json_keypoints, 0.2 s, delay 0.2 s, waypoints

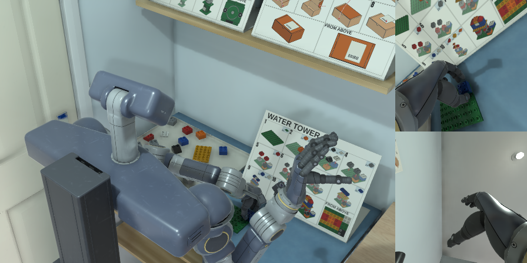R 294 -416 530, 53 -74 41, -13 41 90, 96, tips 15 -12 123, 21 106 124, 4 106 125, -13 107 122, -28 104 102. L 466 -90 34, 0 0 -100, -100 -3 0, 37, tips 15 -21 124, 23 -73 126, 6 -73 125, -10 -40 66, -21 -40 59. Base. Camera -584 -744 1229, 62 53 -58, 65 -76 1
{"right": {"points": [230.3, -326.9, 479.8, 301.6, -439.4, 477.2, 286.0, -391.9, 581.9], "thumb": [15.0, -12.1, 123.1], "index": [21.1, 105.7, 124.2], "middle": [3.9, 106.3, 125.3], "ring": [-12.5, 106.7, 121.6], "little": [-28.2, 104.4, 102.2]}, "left": {"points": [465.9, -90.8, 153.5, 437.8, -91.2, 33.4, 494.9, -89.7, 33.7], "thumb": [15.2, -20.7, 124.4], "index": [23.4, -72.8, 125.5], "middle": [6.1, -72.9, 125.2], "ring": [-9.9, -40.2, 66.0], "little": [-21.1, -39.5, 59.0]}, "base": [0.0, 0.0, 0.000]}

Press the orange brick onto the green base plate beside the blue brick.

{"right": {"points": [230.0, -326.2, 479.8, 301.3, -438.8, 477.4, 285.7, -391.2, 582.0], "thumb": [14.9, -12.0, 123.1], "index": [21.1, 105.6, 124.3], "ring": [-12.6, 106.7, 121.6]}, "left": {"points": [466.0, -90.9, 175.5, 437.5, -91.2, 55.5, 495.1, -89.7, 55.6], "thumb": [14.9, -20.3, 124.4], "index": [24.4, -72.9, 125.5], "middle": [6.0, -73.1, 125.1], "ring": [-9.9, -40.3, 65.3], "little": [-20.7, -39.6, 59.3]}, "base": [0.1, -0.1, 0.000]}
